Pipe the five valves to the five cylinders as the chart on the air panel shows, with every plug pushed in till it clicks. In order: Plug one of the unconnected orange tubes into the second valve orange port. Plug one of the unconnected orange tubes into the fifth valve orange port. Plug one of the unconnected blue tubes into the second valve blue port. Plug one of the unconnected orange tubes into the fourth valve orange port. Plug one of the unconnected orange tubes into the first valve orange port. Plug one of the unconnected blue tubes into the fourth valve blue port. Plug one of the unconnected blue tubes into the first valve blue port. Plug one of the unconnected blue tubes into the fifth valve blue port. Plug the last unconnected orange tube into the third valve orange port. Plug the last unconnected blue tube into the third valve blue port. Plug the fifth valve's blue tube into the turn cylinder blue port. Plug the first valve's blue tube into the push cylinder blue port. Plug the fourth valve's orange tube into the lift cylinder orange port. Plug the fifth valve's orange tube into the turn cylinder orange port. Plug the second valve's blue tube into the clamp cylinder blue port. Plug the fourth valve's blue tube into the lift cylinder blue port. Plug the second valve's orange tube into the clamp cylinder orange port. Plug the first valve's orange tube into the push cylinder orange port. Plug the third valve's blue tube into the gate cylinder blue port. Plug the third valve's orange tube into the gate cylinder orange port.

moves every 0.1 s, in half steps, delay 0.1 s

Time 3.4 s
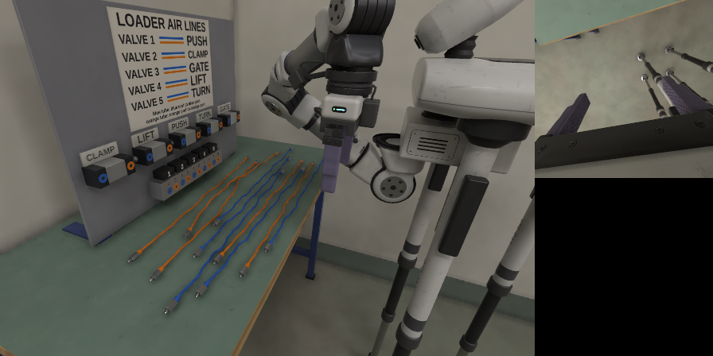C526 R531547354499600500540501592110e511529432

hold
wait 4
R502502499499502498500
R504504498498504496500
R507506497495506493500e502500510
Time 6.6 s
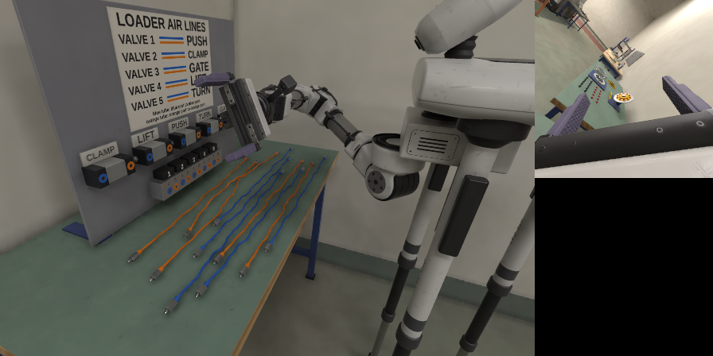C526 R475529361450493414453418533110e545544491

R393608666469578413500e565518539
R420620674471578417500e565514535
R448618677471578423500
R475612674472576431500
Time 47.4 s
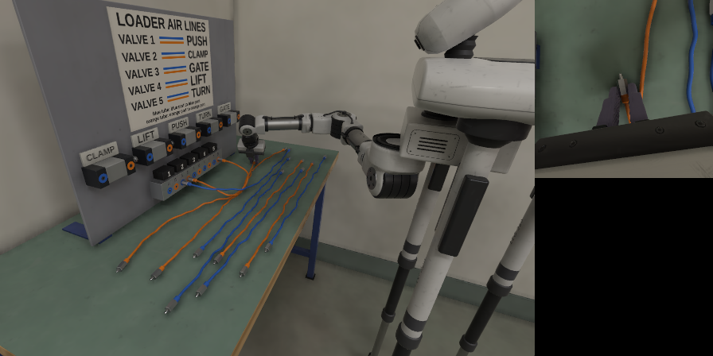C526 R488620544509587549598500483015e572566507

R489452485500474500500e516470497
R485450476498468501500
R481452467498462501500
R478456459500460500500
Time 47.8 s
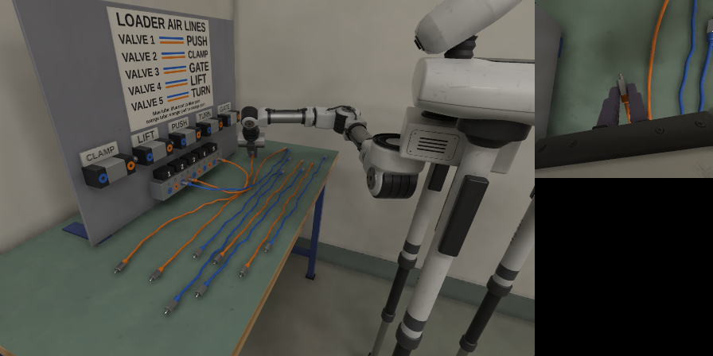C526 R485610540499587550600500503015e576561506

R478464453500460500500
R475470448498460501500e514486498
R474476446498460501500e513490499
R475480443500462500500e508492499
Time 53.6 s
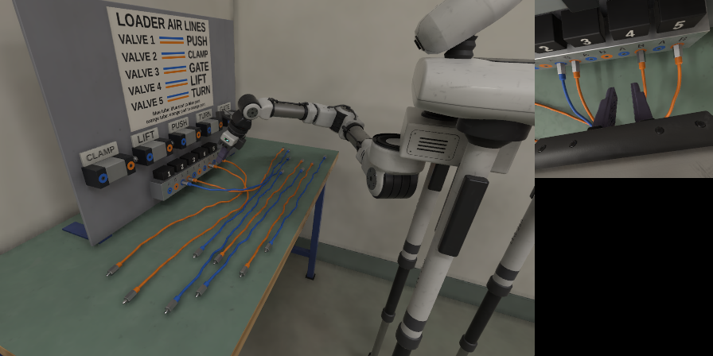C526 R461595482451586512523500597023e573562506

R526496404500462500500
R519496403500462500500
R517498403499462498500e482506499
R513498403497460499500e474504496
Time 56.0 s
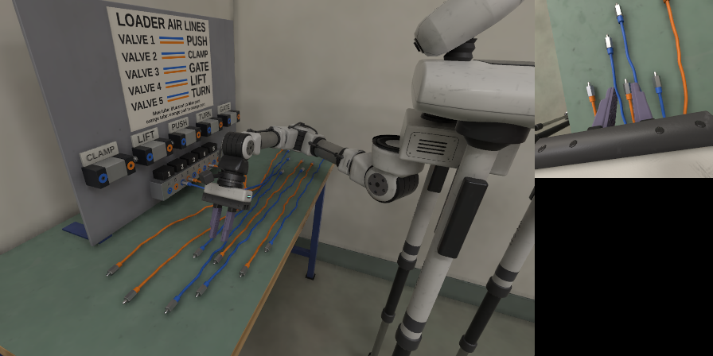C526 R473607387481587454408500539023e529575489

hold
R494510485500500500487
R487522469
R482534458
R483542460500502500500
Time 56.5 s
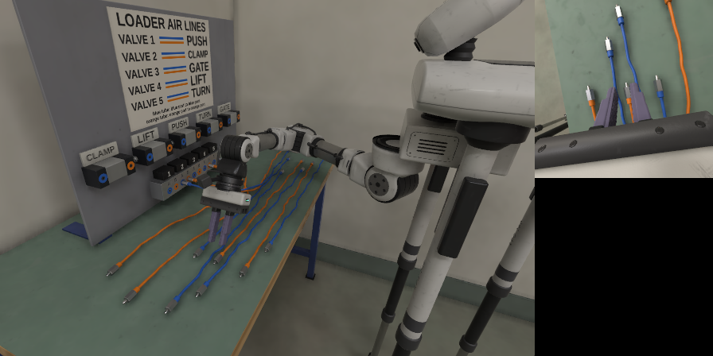C526 R471610383481587454408500539009e525577485

R490546472e479516483
R495546485e491518493
R498540494e498512501
R499530498500502500500e501512502
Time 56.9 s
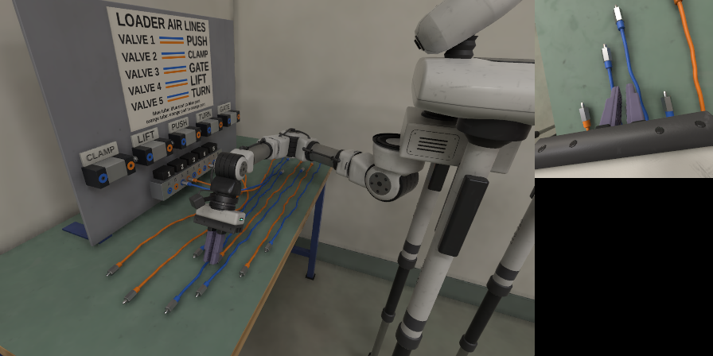C526 R469619377481587454408500539009e522580483

R500514500
hold
hold
hold
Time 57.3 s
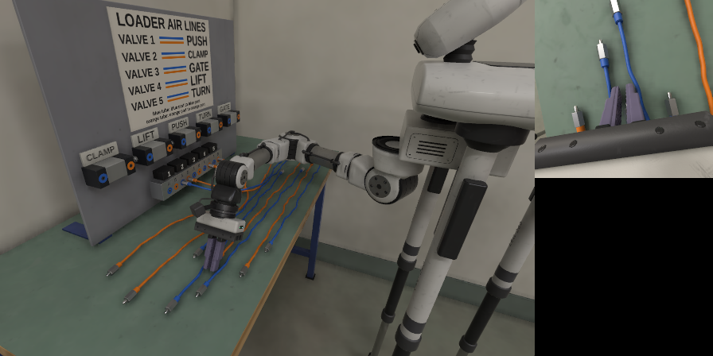C526 R469622377480587454408500540009e522581483

R500502500500500500513
hold
hold
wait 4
R497500503
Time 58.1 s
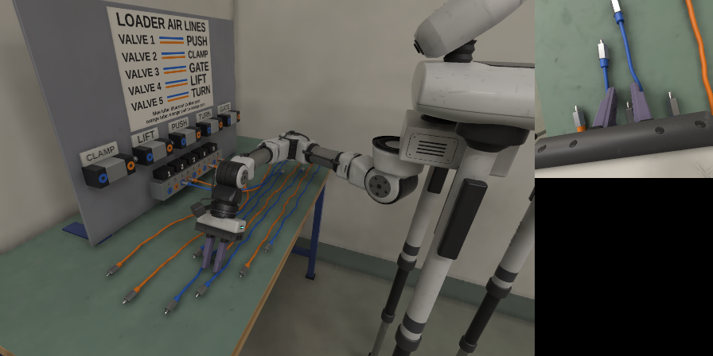C526 R469622377480587454408500540022e522581483

R497500508
R501498517
R509498526
R513498529
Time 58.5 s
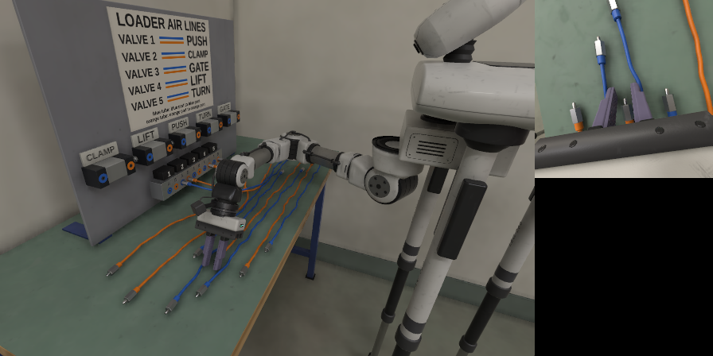C526 R470622380480587454408500540022e525581485

R513500529
R511500526
R510500524
R506502515e513496510
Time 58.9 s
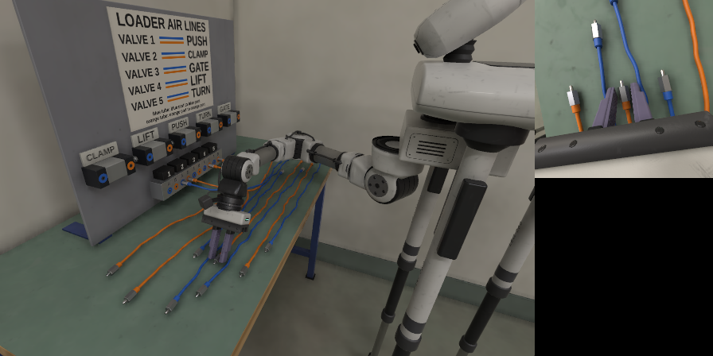C526 R472622386480587454408500540022e530583489

R504504509
hold
hold
R500502500499500498478
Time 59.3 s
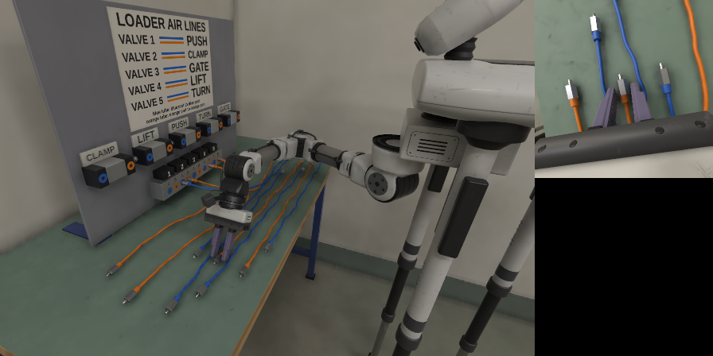C526 R472622387480587454408500540022e531582490

hold
hold
hold
hold
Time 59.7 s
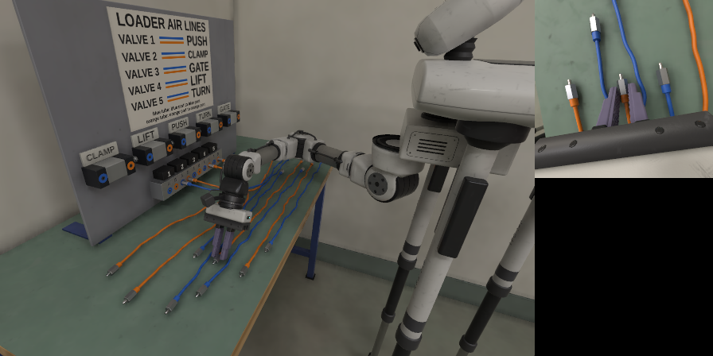C526 R472622387480586454408500540015e531582490

hold
R502500499
R500492500
R497480503
R491468510500510500500
R489460516500520500500
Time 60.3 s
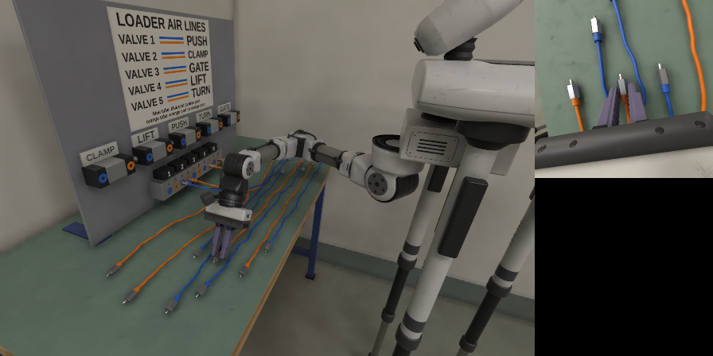C526 R472619388480587454409501541015e531581490

R484454524501528502500
R479454533501534502500e517456510
R475458539500538500500
R475462543500538500500
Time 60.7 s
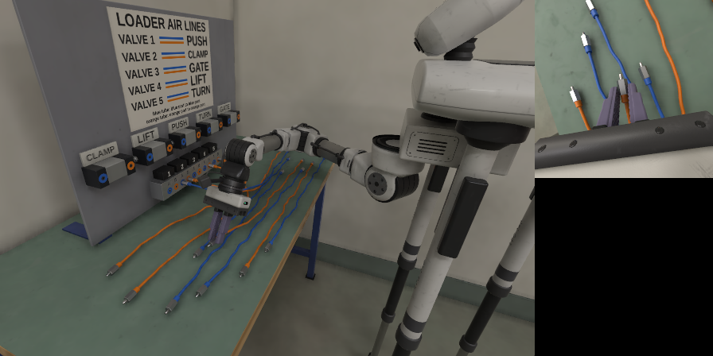C526 R469610393470586460420500560015e534573492

R473468549500538500500
R472474551502538499500
R469478555502538499500e518468507
R469480555500536500500e518470505
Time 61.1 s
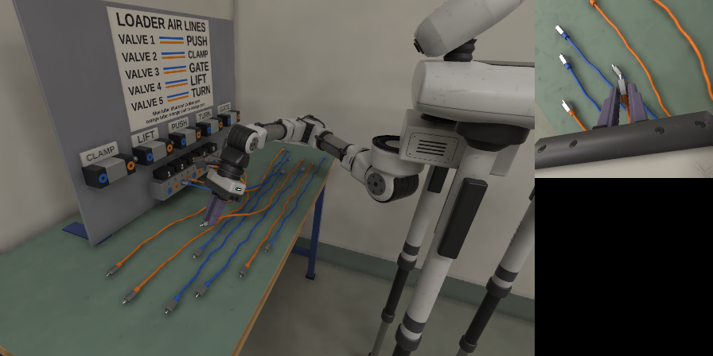C526 R463604404460587470439500580015e538566494

R469486555500536500500
R470488557501538502500
R471490558501538502500
R471492558502538499500
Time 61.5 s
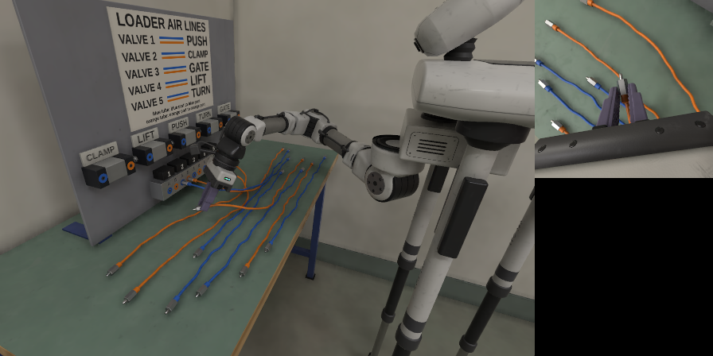C526 R457600416453586481463500593015e541562495

R471494558502538499500e506476498
R471494558500538500500e505476496
R473494558500538500500e506480498
R471494558500538500500e500484496
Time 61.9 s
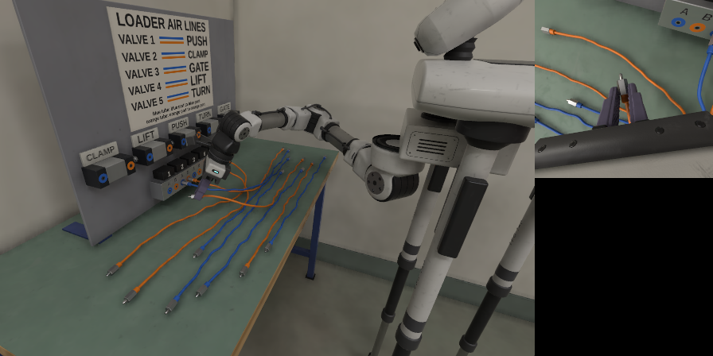C526 R451599428450587495490500600015e542558495

R471496558502536499500e495488493
R473500558502536499500e495486493
R472504556501538502500e495488493
R471508554501538502500e490492491
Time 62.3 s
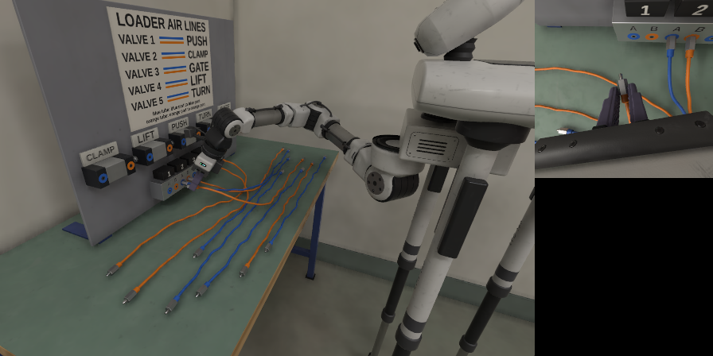C526 R445598440451587508517500599015e541555493

R472520547502532499500e485500491
R473530538502524499500e483508492
R476534526500514500500e488514497
R481530517
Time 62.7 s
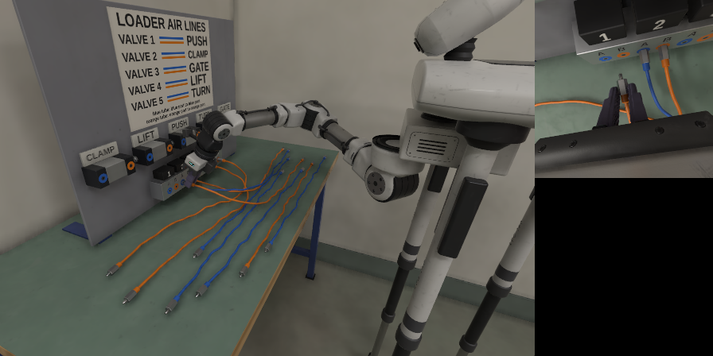C526 R439603450454587519538500593015e538557491

R484522509
R490518507
R494510502
hold
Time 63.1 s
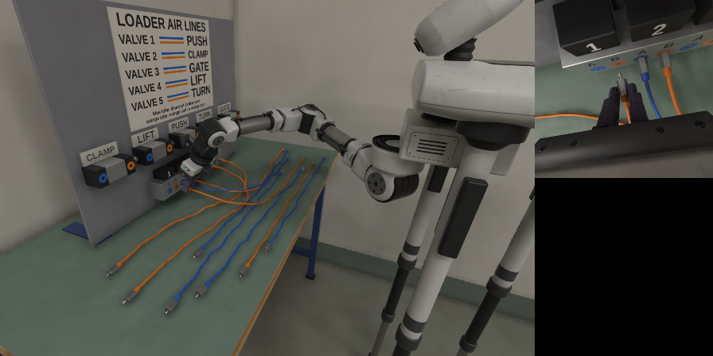C526 R436608452454587519538500592015e537559491

hold
hold
R494500502
R487500506
R485500506
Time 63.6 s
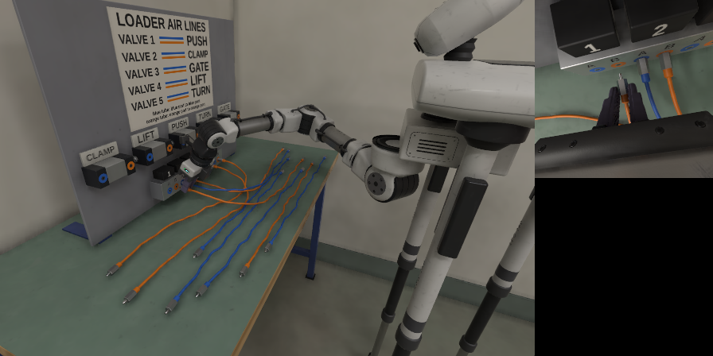C526 R435608452454587519538500592015e536560491

R487500506
R489500505
R486502504
R487502506
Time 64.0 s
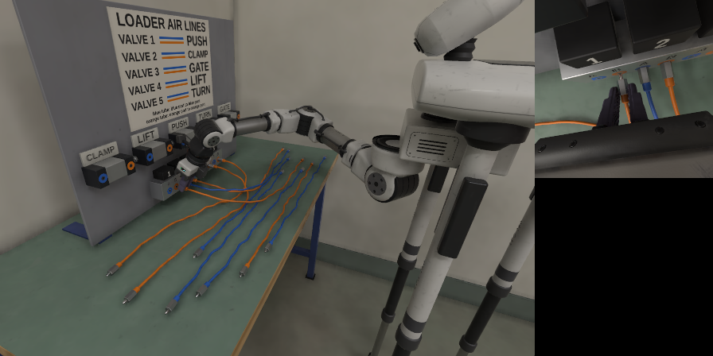C526 R432608453454587519538500592015e535560490

R485504506
R483504507
R482504508
hold
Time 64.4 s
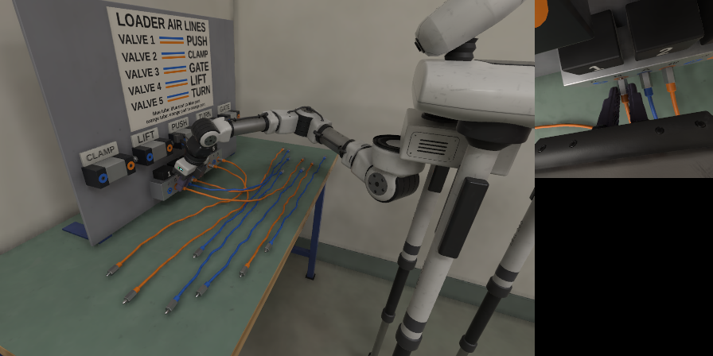C526 R431608454454587519538500592015e533561490

R489504505
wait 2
R496502502e505494502
R502502499
R504502498
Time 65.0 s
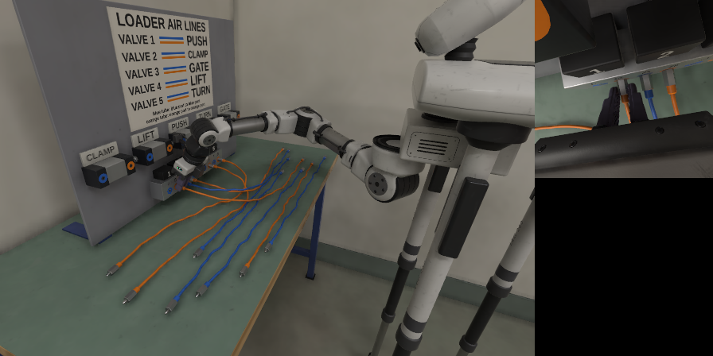C526 R431608454454587519538500592015e534560490

hold
hold
R502500499500500500514
R504500498500500500508
hold
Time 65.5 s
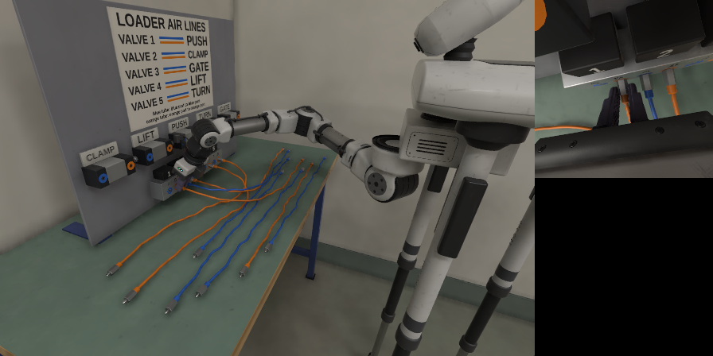C526 R431608454453586519538500592015e534560490

hold
R501500502
hold
R500494500
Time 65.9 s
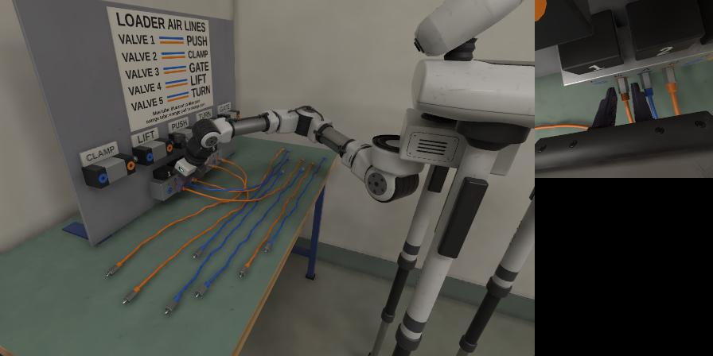C526 R431608454453586519538500592023e534560490

R504480498
R514464498
R529454503
R548454510500506500500e536466513
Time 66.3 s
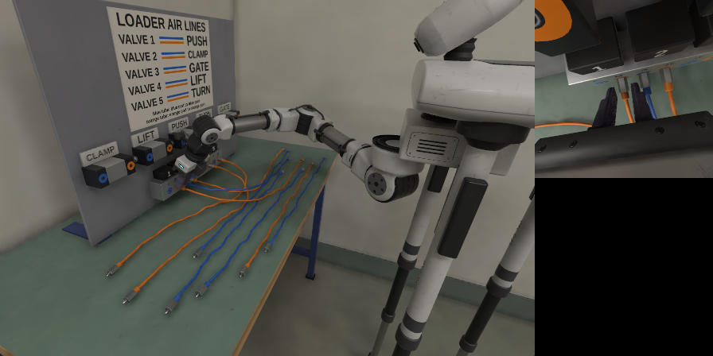C526 R433603453453586519538500592023e537557491

R566460517500514500500
R579472527499524498500
R580482535499532498500
R580490544499536498500e555474517
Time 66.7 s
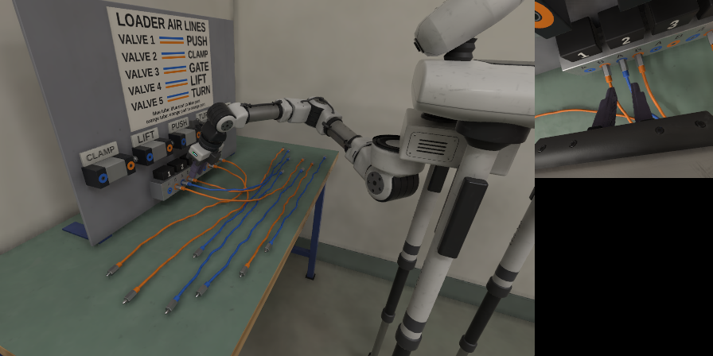C526 R447595458456586524550500587023e548551495

R580496548500536500500e553496521
R577498556502536499500e551518526
R574498560499538498500
R570498561499538498500
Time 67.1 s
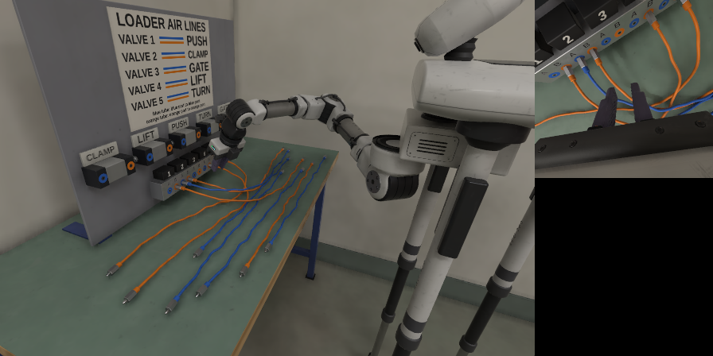C526 R464594468464586535570500571023e560552500

R570498561500538500500
R569500564502536499500e557492510
R568500566501536497500e558488508
R566500567499536498500e555492507
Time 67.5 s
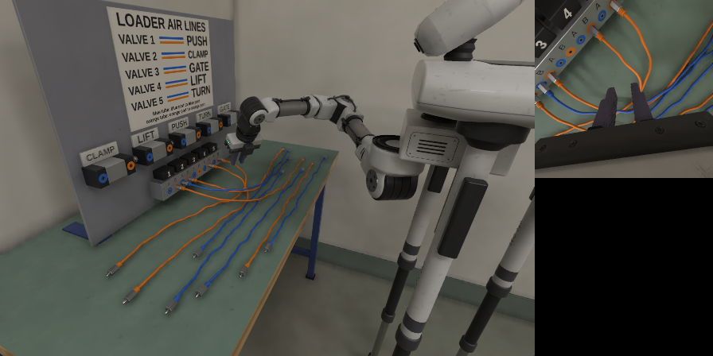C526 R479594481475586543587500550023e572551502

R565500565500538500500e555498507
R565502565500538500500e555494502
R565504565500536500500e557482495
R565506565502536499500e555484496
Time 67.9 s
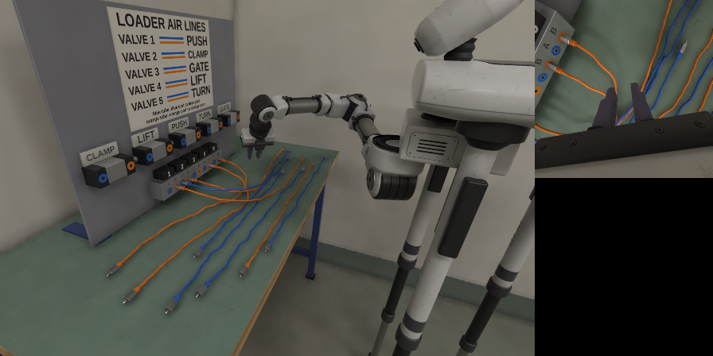C526 R493594495487587548597501525023e584549503

R567510565502536499500e549498498
R566518563499536498500e548506499
R566524561499536498500e543508499
R561530554500538500500e535510500
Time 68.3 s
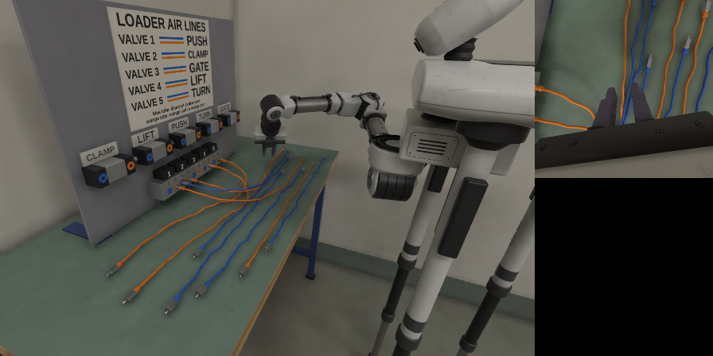C526 R507597509501587550600500498023e595550503

R552536545502538499500e525512502
R540536533502534499500e512514503
R528532520500528500500e503512503
R516522511500518500500
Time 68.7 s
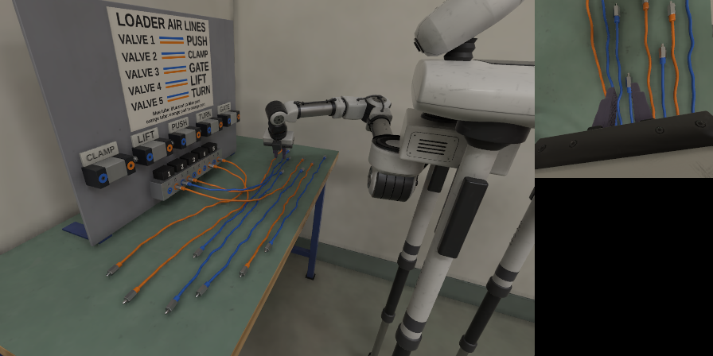C526 R517604517513587548596500473023e598552503

R506510504500508500500
hold
hold
R506510515
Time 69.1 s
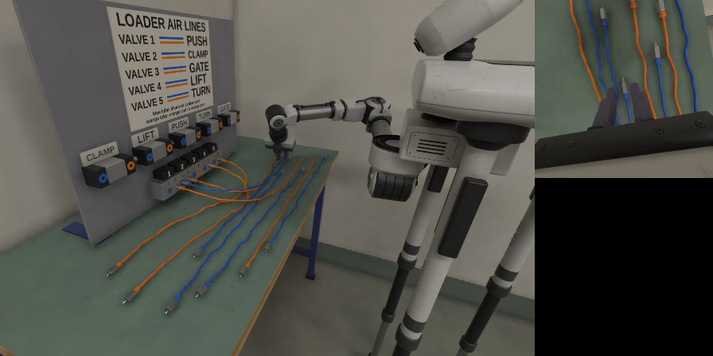C526 R519607518516587547594500467023e598553503

R515522530500502500500
R520534541
R518542542500502500500
R513546531500502500500
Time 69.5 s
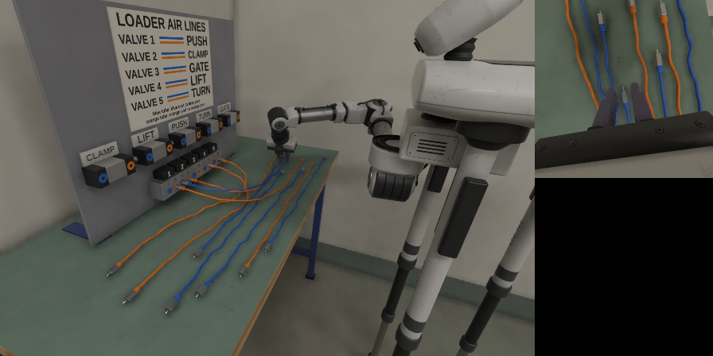C526 R522612525517587547594500466023e602557504

R506548515500504500500e500518504
R502540504
R502530499
R502516499
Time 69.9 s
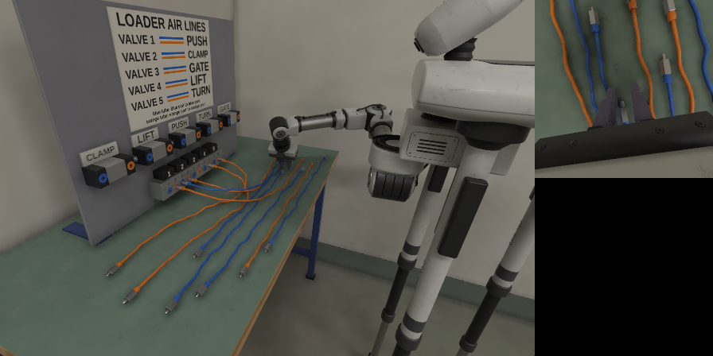C526 R523621528518587547593500464023e602561505

hold
hold
R493502503
R486502502
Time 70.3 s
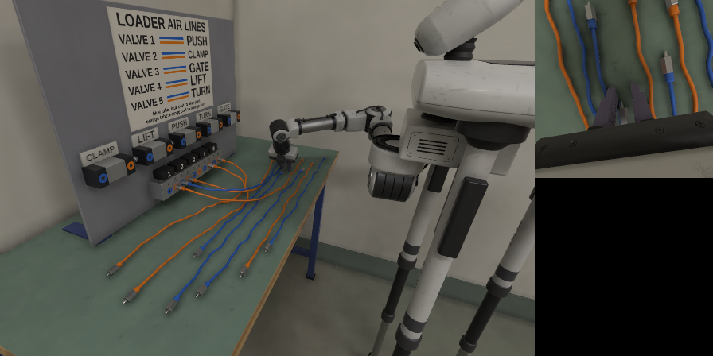C526 R523622528518587547593500464022e602561505

R483502492
R487502480
R486502469
R487502464
